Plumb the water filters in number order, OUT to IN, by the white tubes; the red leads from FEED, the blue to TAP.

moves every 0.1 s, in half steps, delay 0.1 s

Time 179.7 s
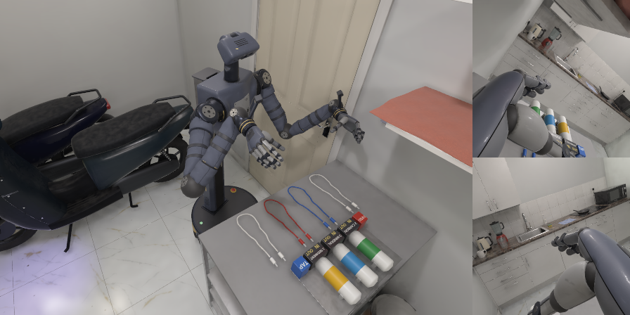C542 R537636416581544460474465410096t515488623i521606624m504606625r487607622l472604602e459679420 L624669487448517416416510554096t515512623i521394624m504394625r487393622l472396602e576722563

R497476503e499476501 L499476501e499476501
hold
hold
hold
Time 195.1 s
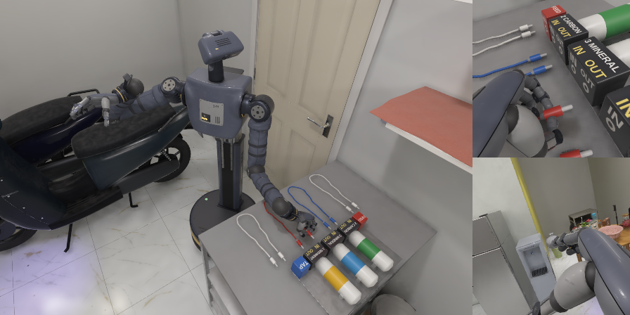C542 R365634460483543412406465501096t515488623i521606624m504606625r487607622l472604602e347677536 L581753410524590463416500446003t518466606i518442608m507455563r490458556l478459551e527733489

L536462532494498498500
L557464547494498501500i501505497
L577476554496496502500
L586494556499496504500t500497499e543502526
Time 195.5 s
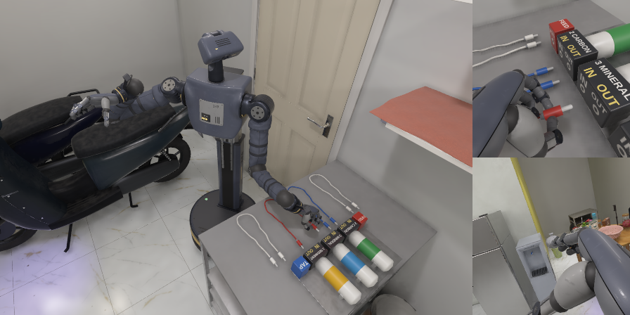C542 R364634460483543412406465501096t515488623i521606624m504606625r487607622l472604602e347677536 L588746416525588460417499445003t518466606i518442608m507455563r490457556l478459551e530733493

L590506554501496508500e549500522
L590510554503496510500e548498519
L590510554504494508500e546496515
L588512553504494508500e546494515
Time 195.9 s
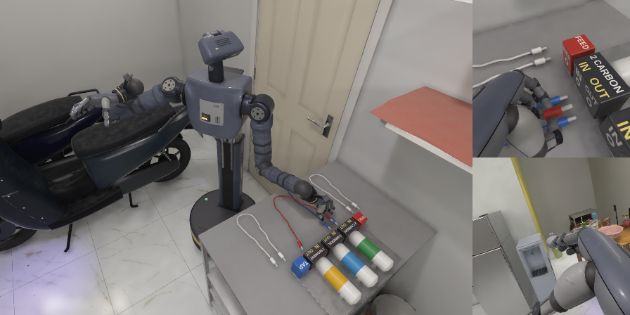C542 R365634460483543412406465501096t515488623i521606624m504606625r487607622l472604602e347677536 L609747430521590461419494442004t518467607i518442608m507455563r490457556l478459551e542733498

L577514544502496507500t501495497i501506497
L564516529502498504500t501496498
L552518515i501505498
L544520506m500501501
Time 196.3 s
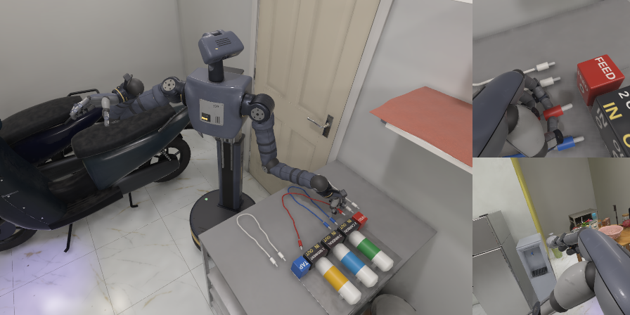C542 R365633461483543412406465501096t515488623i521606624m504606625r487607622l472604602e347677536 L625750438518591463421491440004t518467606i518442608m507455563r490457556l478459551e549732500

L530516503
L513508503500500500500l500500501
hold
hold
